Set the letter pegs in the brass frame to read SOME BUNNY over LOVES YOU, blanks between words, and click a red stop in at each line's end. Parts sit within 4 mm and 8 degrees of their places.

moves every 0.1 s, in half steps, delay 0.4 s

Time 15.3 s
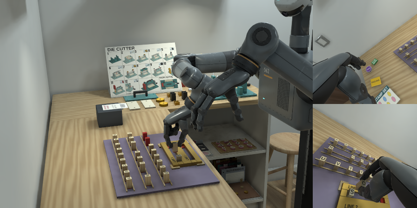C518 R513638557498600497401498510004t517532623i525561625m506544567r487541560e527587644 L536586473500600500596500528096t517513622i529394623m506393625r482393621e630591458

hold
R500516500499498497500
R500534500499494497500
R500538500e502522504
R500532500e503524499
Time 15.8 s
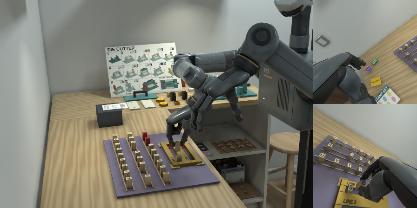C518 R515638559498600498401498511004t517532623i525561625m506544567r487541560e527587645 L536586473500600500596500528096t517513622i529394623m506393625r482393621e630591458

R501526498e502518497
R502522497t501503499e501510494
R502514497t500501500i500499500
R501508498t500499500i500501500
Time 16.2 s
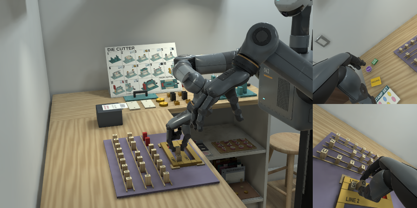C518 R515644558499600498400499508004t517532623i525561625m506544567r487541560e527590646 L536586473500600500596500528096t517513622i529394623m506393625r482393621e630591458

R500504500t500499500i500501500
Rt500498500i500502500
Rt500498500i500503500
Rt500496500i500505500
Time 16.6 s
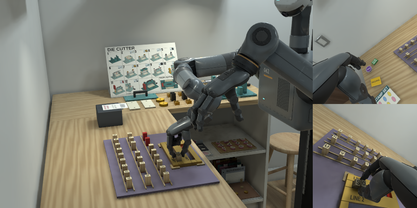C518 R515649558499600498400499508005t517532623i525561625m506544567r487541560e527593646 L536586473500600500596500528096t517513622i529394623m506393625r482393621e630591458

Ri500503500m500500504r500499503
Rm500500506r500499505
R500496500m500500506r500499505
R500476500m500500504r500500504
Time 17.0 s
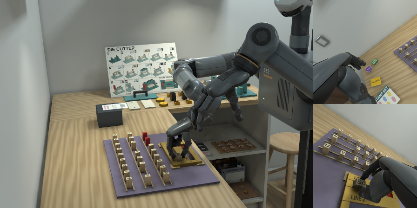C518 R515649558499600498400499508008t517530623i525564625m506544567r487541560e527593646 L536586473500600500596500528096t517513622i529394623m506393625r482393621e630591458

R494456503
R468458521
R438476540501500498500
R416490554
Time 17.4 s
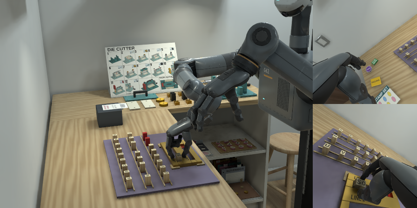C518 R515649558499600498400499508012t517527623i525566625m506544572r487540564e527593646 L536586473500600500596500528096t517513622i529394623m506393625r482393621e630591458

R408500560
R408504560
R406504559500498500500
R407504558
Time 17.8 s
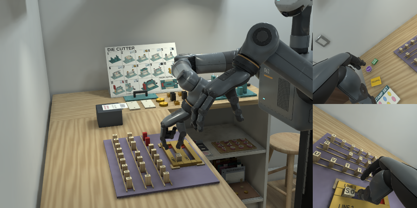C518 R508642562499600498400499509012t517526623i525566625m506544574r487540566e528588651 L536586473500600500596500528096t517513622i529394623m506393625r482393621e630591458

R407504558500500500500
R407504558
R411504555500500500500
R421504549
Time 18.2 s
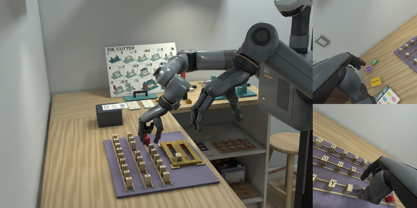C518 R488642575500600498400500508012t517526623i525566625m506544574r487540566e531586662 L536586473500600500596500528096t517513622i529394623m506393625r482393621e630591458

R437502542502500501500
R453502531502500501500
R468500519
R485500510500500500500
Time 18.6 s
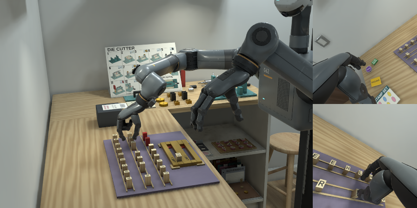C518 R467643587501600498400501508012t517526623i525566625m506544574r487540566e533586666 L536586473500600500596500528096t517513622i529394623m506393625r482393621e630591458

hold
hold
hold
hold
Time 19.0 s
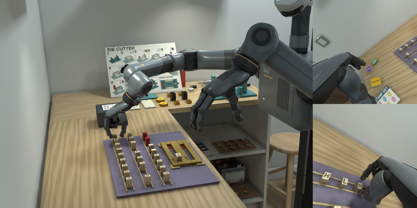C518 R456644594501600499400501508012t517526623i525566625m506544574r487540566e533587666 L536586473500600500596500528096t517513622i529394623m506393625r482393621e630591458

R500512500
R502524501t500502500i500496500
R502526501t500505500i499494500
R500520500i499494499
R500514500t500504500i499493499
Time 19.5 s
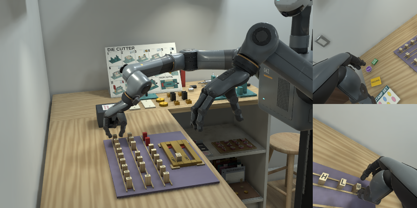C518 R456644595501600499400501508012t517526623i525566625m506544574r487540566e533587666 L536586473500600500596500528096t517513622i529394623m506393625r482393621e630591458

R500510500t500499500i500496500
Rt501503499i500497499
Rt501506498i500496498m500500497r500500497
Rt501507498i500495498
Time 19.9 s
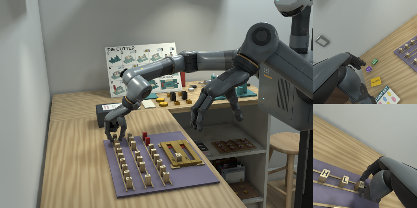C518 R456648595501600499400501507006t517530623i525561625m506544574r487540566e533589666 L536586473500600500596500528096t517513622i529394623m506393625r482393621e630591458

Rt501506499m500500497r500500497
Rm500500497r500500497
Rm500500497r500500497
R501498498
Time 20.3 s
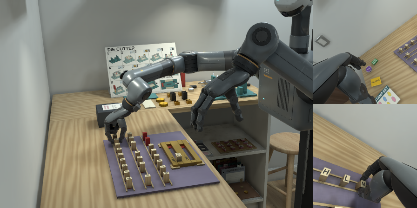C518 R456650595501600499400501508005t517530623i525559625m506544574r487540566e533589666 L536586473500600500596500528096t517513622i529394623m506393625r482393621e630591458

Rm500500498r500501498
hold
hold
R500476500e503498506
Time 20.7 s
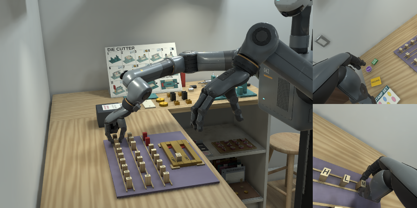C518 R456650595501600499400501508004t516531623i525560625m506544569r487540561e533589666 L536586473500600500596500528096t517513622i529394623m506393625r482393621e630591458

R505452499
R527444485
R552450470
R574472459
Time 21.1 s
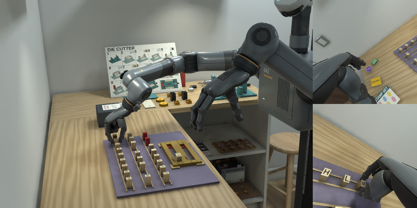C518 R456649595501600499400501508004t516531623i525560625m506544567r487541560e533589666 L536586473500600500596500528096t517513622i529394623m506393625r482393621e630591458

R588490451500500500500
R594502448
R594502448500500500500
R595502446
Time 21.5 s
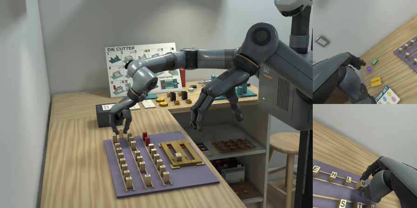C518 R464638590500600499400501508004t516531623i525560625m506544567r487541560e533586667 L536586473500600500596500528096t517513622i529394623m506393625r482393621e630591458

R595502446
R592502449500500500500
R589502449
R579502455
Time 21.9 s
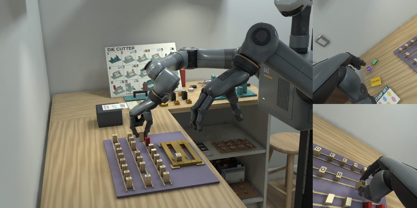C518 R484638579500600499400500508004t516531623i525560625m506544567r487541560e533585666 L536586473500600500596499528096t517513622i529394623m506393625r482393621e630591458

R567502463
R550502473
R532500481500500500500
R514500492
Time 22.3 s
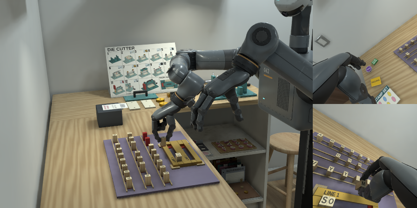C518 R504638568499600499400499508004t516531623i525560625m506544567r487541560e530585658 L536586473500600500596500528096t517513622i529394623m506393625r482393621e630591458

R505500499
hold
hold
R497518501501496503500
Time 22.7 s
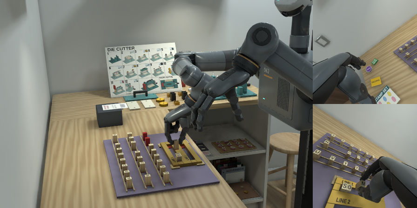C518 R514638562499600499400499508004t516531623i525560625m506544567r487541560e528586651 L536586473500600500596500528096t517513622i529394623m506393625r482393621e630591458

R497534498499494506500
R498536499
R499532497e502524497
R500526496e501520494
R502520497t501504499i500496499
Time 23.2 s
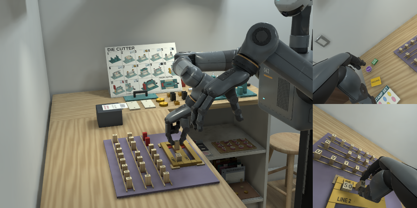C518 R514640563499600499400499507004t516531623i525560625m506544567r487541560e528587650 L536586473500600500596500528096t517513622i529394623m506393625r482393621e630591458

R501514498t500501500i500499500
R500510500t500499500i500501500
R500504500t500499500i500501500
R500502500t500498500i500502500
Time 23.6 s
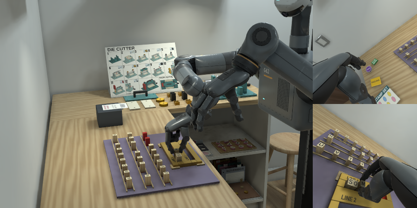C518 R513647562497600498400497505004t516531623i525560625m506544567r487541560e528591650 L536586473500600500596500528096t517513622i529394623m506393625r482393621e630591458

Rt500497500i500502500
Rt500496500i500504500
Ri500504500m500500501r500500501
hold
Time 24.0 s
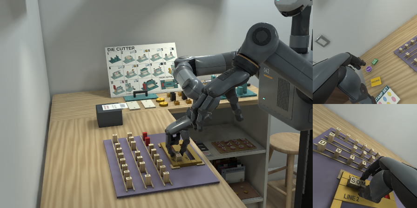C518 R514649562497600498400497505006t516530624i525561625m506544567r487541560e528592650 L536586473500600500596500528096t517513622i529394623m506393625r482393621e630591458

hold
hold
R500478500
R496460500
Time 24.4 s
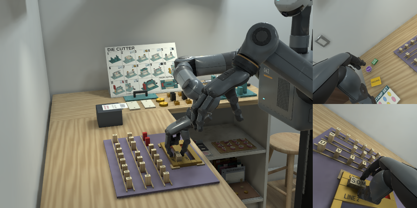C518 R514650562497600498400497505012t516526623i525565625m506544568r487541560e528592650 L536586473500600500596500528096t517513622i529394623m506393625r482393621e630591458

R473458494t501500500m500500503r500499503
R447470488m500500504r500499504
R424484480501502498500m500500505r500499504 L500500500
R410498476501502498500r500500503
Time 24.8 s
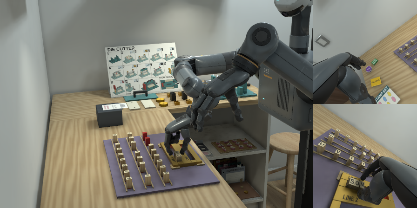C518 R513646562497600498400497505013t516526623i525566625m506544568r487541560e528591650 L536586473500600500596500528096t517513622i529394623m506393625r482393621e630591458

R405504476501500498500i500501500m500500502r500500502
R407504477m500500501
R406502479498502499500r500500501e497510461
R411504479
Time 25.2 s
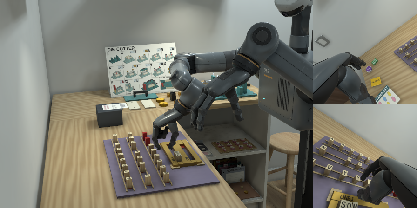C518 R501641558498600499400498506013t517526623i525566625m506544573r487540565e527588648 L536586473500600500596500528096t517513622i529394623m506393625r482393621e630591458

R425504482500500500500
R438502488500500500500
R455502490500502500500
R472502493
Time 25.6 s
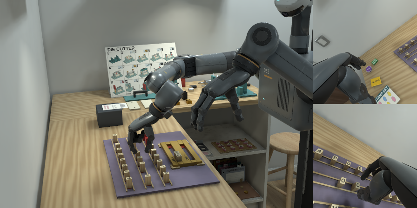C518 R480642553499600499400500507013t517526623i525567625m506544574r487540566e526588641 L536586473500600500596500528096t517513622i529394623m506393625r482393621e630591458

R487502495500500500500
R496500500
hold
hold
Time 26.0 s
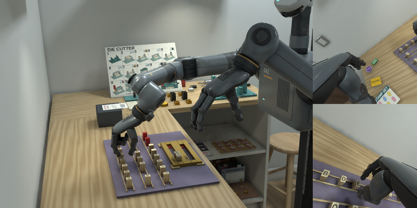C518 R468643551500600500400500508013t517526623i525567625m506544574r487540567e526589633 L536586473500600500596500528096t517513622i529394623m506393625r482393621e630591458

R503512499
R502524497497500501500t500503500i500496500
R501528498t500505500i500494500
R500522500i500494500
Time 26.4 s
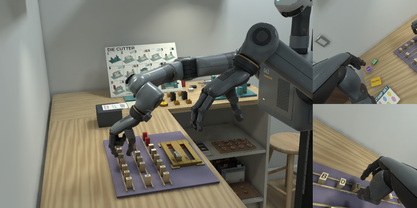C518 R467643550500600500400500507013t517526623i525567625m506544574r487540567e526589632 L536586473500600500596500528096t517513622i529394623m506393625r482393621e630591458

R500514500t500504500i500494500
R500508500t500504500i500494500
Rt500501500i500497499
Rt501504498i500494497m500500498r500500498
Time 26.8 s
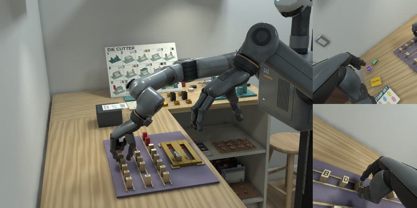C518 R467648550500600499400500507008t517529623i525563625m506544574r487540567e527590632 L536586473500600500596500528096t517513622i529394623m506393625r482393621e630591458

Rm500500497r500500497
Rt501507498i500493498m500500497r500500497
R501496498t501507499m500500497r500500497
R501478498m500500497r500500497
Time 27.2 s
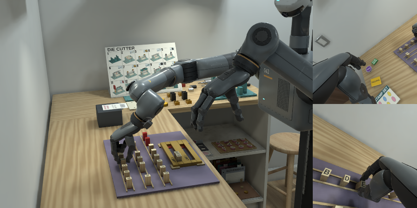C518 R467649550500600499400500507005t517530624i525560625m506544574r487540567e527591632 L536586473500600500596500528096t517513622i529394623m506393625r482393621e630591458

R504456500t501506499m500500497
R523444508
R544446516m500500498r500501498
R568468525501500498500e500492544
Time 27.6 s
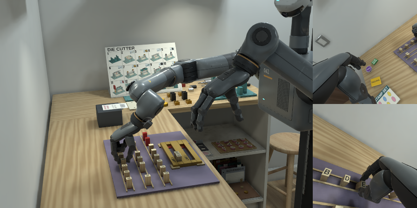C518 R467649550500600499400500507004t516531623i525559625m506544570r487540563e527591632 L536586473500600500596500528096t517513622i529394623m506393625r482393621e630591458

R586490531
R594502533501498498500
R594504533
R594504533502500497500 L500500500
